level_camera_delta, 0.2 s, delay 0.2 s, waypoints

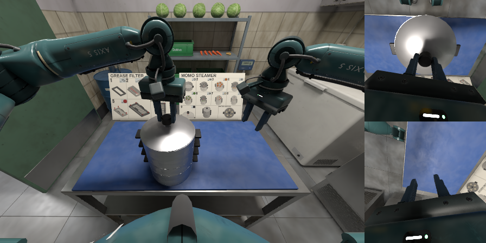R 236 266 313, 0 100 0, -47 0 88, 43. L -49 235 298, 1 100 1, -98 1 20, 33. Base. Head 0 40. Camera 525, 0 64 77, 100 0 0

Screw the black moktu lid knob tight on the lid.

R500500501 L500500500500502501490 B500500500
